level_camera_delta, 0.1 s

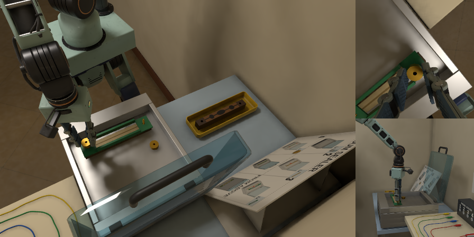R -230 624 371, 0 100 1, -100 0 -9, 27. Base. Camera 805, 3 81 58, 100 -4 0

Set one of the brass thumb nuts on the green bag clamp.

R500509500500500500474 B500500500
